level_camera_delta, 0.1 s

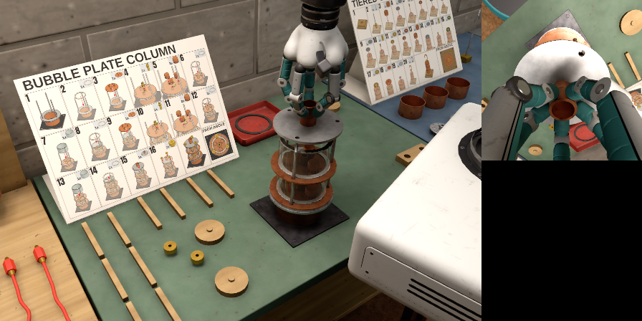R 125 420 728, 0 100 0, -56 0 83, 25, tips 0 -19 146, 19 -6 147, 13 17 147, -12 17 146, -18 -6 146. Base. Camera 679, 0 60 80, 100 0 0

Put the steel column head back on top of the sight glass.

R500504500500499502485t500513493i482506490m487484488r512487491l518506489
